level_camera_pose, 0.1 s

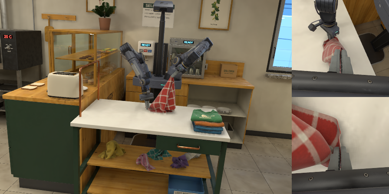R 55 657 2038, 17 98 -9, -94 13 -32, 3. L 238 367 2007, -59 74 32, 48 0 88, 3. Base. Camera 1452, 2 27 96, 100 -6 0
R514664759517598491406513468003 L559592752441574532548500588003 B500500500

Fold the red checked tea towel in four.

R514665760517598491406513468003 L559592752441574532548500588006
